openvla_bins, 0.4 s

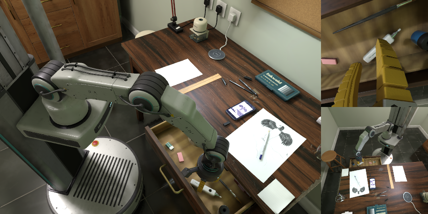R 166 281 840, 0 64 77, 51 66 -55, 56. Camera 891, 0 -64 -77

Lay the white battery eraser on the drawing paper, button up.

133 143 147 128 128 128 140
